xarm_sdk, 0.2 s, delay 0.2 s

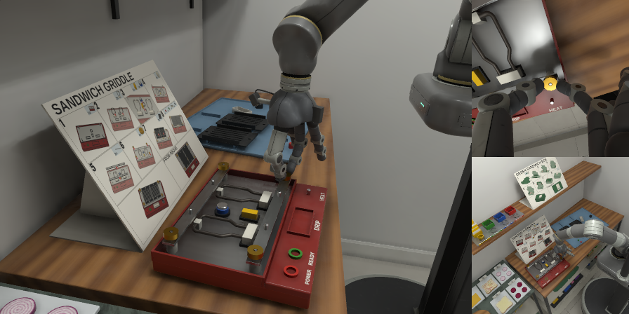R 450 259 947, 1 0 -100, -43 -90 0, 18, tips 0 -22 175, 30 111 168, 0 20 177, -30 111 168. Base. Camera 403 980 1301, 20 -89 -42, -97 -23 3
arm.set_servo_cartesian([450.5, 258.9, 947.3, -179.8, -0.5, -25.2])
arm.set_gripper_position(103)
arm.move_thumb(0.0, -22.1, 174.9)
arm.move_index(30.3, 110.8, 168.3)
arm.move_middle(0.0, 19.6, 177.2)
arm.move_ring(-30.3, 110.7, 168.4)
base.move(0.0, 0.0, 0.0)

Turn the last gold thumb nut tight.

arm.set_servo_cartesian([450.3, 259.3, 945.8, -179.9, -0.4, -25.2])
arm.set_gripper_position(178)
arm.move_thumb(0.0, -28.3, 176.0)
arm.move_index(30.3, 121.1, 160.0)
arm.move_middle(0.0, 27.0, 178.1)
arm.move_ring(-30.3, 121.1, 160.1)
